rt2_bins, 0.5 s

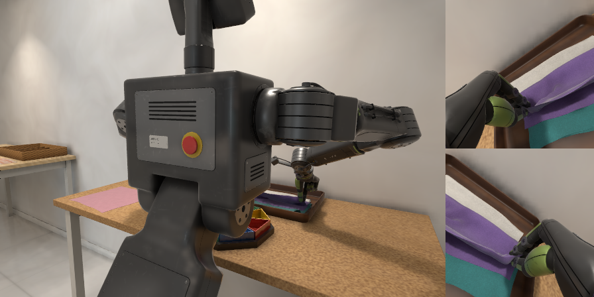R 561 -89 50, 16 6 -99, 99 1 16, 0, tips 14 38 125, 24 48 125, 6 46 125, -10 43 56, -22 42 51. L 559 116 48, 19 -8 -98, -98 1 -19, 0, tips 15 -41 125, 25 -49 125, 6 -48 126, -11 -43 56, -22 -42 51. Base. Camera -444 -347 386, 84 52 -14, 53 -85 1

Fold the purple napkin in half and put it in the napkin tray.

0 126 128 126 128 128 128 255 128 128 128 128 128 128 128 128 128 128 128 128 128 128 128 126 128 126 128 126 128 254 128 128 128 128 128 128 128 128 128 128 128 128 128 128 128 128 128 128
